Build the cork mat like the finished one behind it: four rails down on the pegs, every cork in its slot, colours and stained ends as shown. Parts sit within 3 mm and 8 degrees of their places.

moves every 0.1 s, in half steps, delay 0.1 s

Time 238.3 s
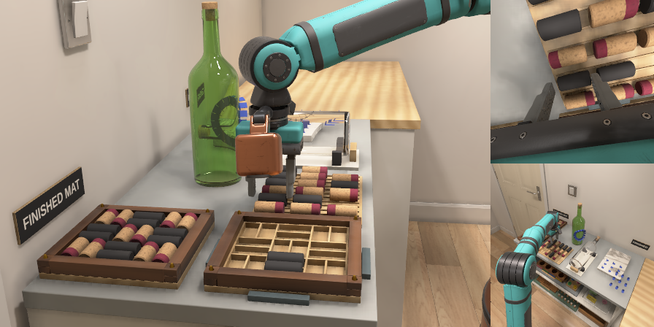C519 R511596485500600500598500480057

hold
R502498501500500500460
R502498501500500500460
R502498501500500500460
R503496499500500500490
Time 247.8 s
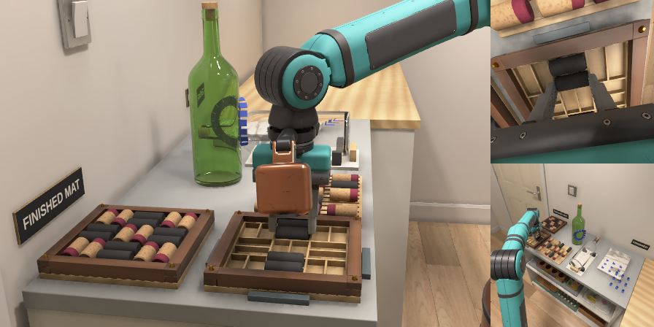C519 R517596447500600500598500481049

hold
R502498501500500500510
R502498501500500500508
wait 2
R504490502
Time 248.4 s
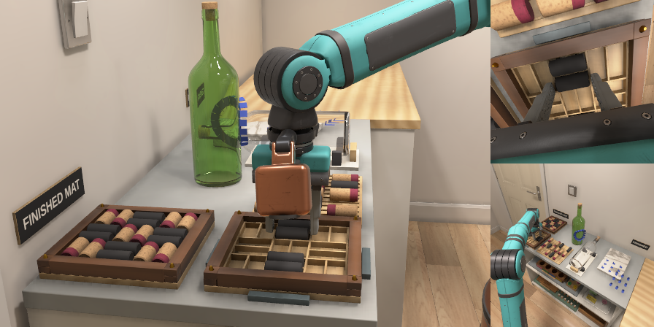C519 R517596447500600500598500481057

R504482502
R514470512
R531462528
R560460554
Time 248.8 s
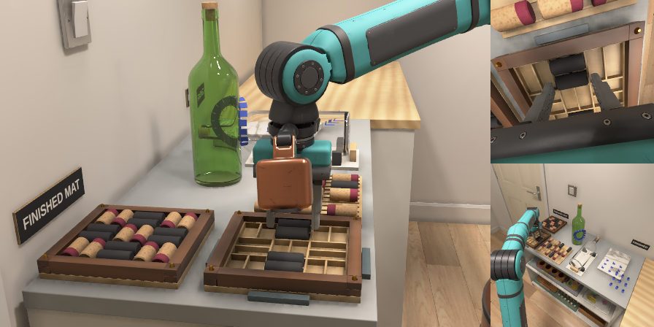C519 R518594448500600500598500481057

R587468581
R602482592
R600498592
R578512572
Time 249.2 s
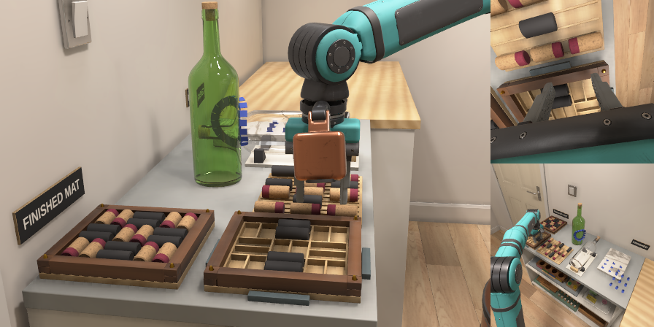C519 R532589461500600500598500481057

R549518544
R524516523
R509510509
hold
